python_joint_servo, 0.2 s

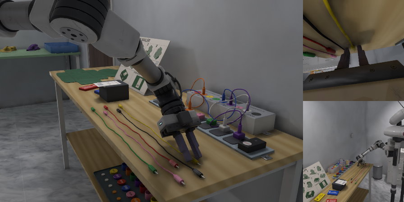R joints 45 95 -124 98 55 -86 -44, 777 -174 18, 20 -68 -71, 96 29 -1, 22. Torso joints 683. Base. Camera 536 -773 368, 20 93 -30, 98 -21 0
arm.servo_j([0.781, 1.663, -2.158, 1.707, 0.964, -1.508, -0.766])
arm.gripper.move(0.022)
torso.move(0.683)
base.move(0.000, 0.000, 0.000)

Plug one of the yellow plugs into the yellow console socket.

arm.servo_j([0.781, 1.663, -2.158, 1.708, 0.963, -1.508, -0.765])
arm.gripper.move(0.000)
